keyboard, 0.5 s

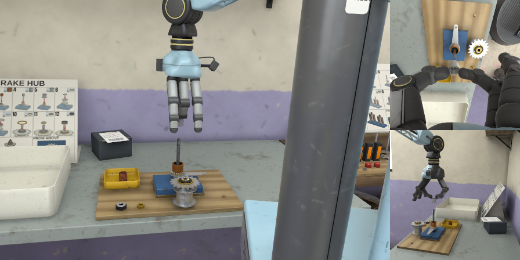R -32 225 926, 0 100 0, 21 0 -98, 16, tips 0 -23 158, 30 95 176, 0 17 160, -30 95 176. Camera 453, 1 27 96, 100 -4 0

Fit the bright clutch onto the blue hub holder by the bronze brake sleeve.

> d1 f29 s2 k1 x15
